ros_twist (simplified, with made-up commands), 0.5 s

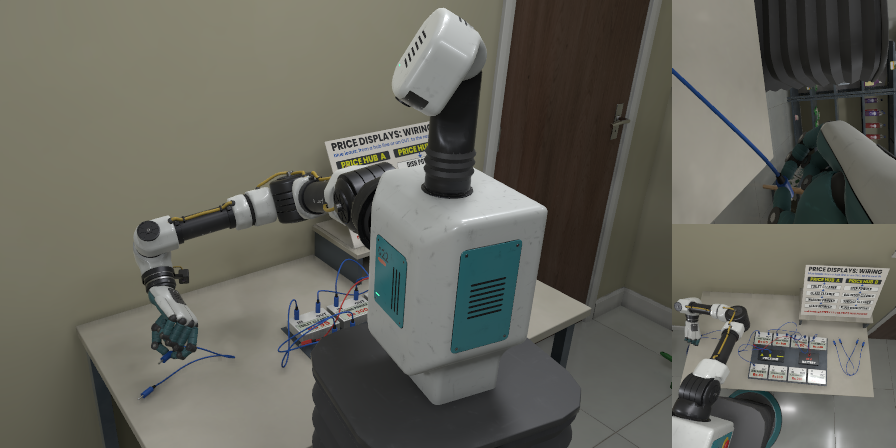R 331 -401 126, 46 42 -78, -64 77 4, 2, tips 17 35 106, 19 58 108, 7 45 62, -10 43 56, -22 41 51. Base. Camera 453 664 899, -37 -83 -42, -92 40 2

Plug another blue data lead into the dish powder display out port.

twist: {linear: {x: -0.001, y: 0.005, z: 0.007}, angular: {x: 0.00, y: 0.00, z: 0.00}}
gripper: {position: 0.000}
thumb: {thumb_x: 0.000, thumb_y: -0.002, thumb_z: 0.001}
index: {index_x: -0.002, index_y: 0.002, index_z: 0.000}
middle: {middle_x: 0.000, middle_y: 0.000, middle_z: 0.000}
ring: {ring_x: 0.000, ring_y: 0.000, ring_z: 0.000}
little: {little_x: 0.000, little_y: 0.000, little_z: 0.000}
cmd_vel: {linear: {x: 0.000, y: 0.000}, angular: {z: 0.000}}
